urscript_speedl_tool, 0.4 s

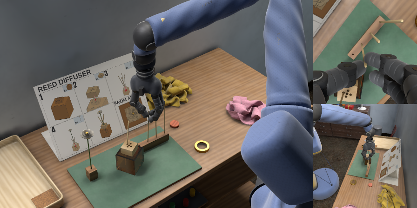R -35 1067 1228, 3 100 1, 94 -3 -33, 0, tips 0 -9 175, 15 8 176, -15 18 178. Base. Camera 1263, 0 64 77, 100 0 0

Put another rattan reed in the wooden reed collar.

speedl(in_tool([0.005, -0.010, -0.048, 0.00, 0.00, 0.00]), a=5)
rq_move(254)
set_thumb([0.000, 0.000, 0.000])
set_index([0.000, 0.000, 0.000])
set_middle([0.000, 0.000, 0.000])
set_base([0.000, 0.000, 0.000])
